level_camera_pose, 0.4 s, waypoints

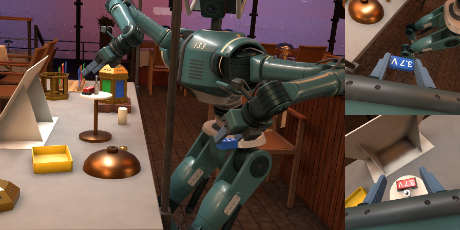R -281 236 1520, -73 66 19, 26 1 97, 72. L 164 313 1048, -32 66 67, 90 -1 44, 51. Base. Camera 485, 2 24 97, 100 -6 0
R430559630427566519526501597072 L541578512468566567590499544051 B500500500

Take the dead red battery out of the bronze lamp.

R430573630427566519525501597072 L541578512468566567590499544041
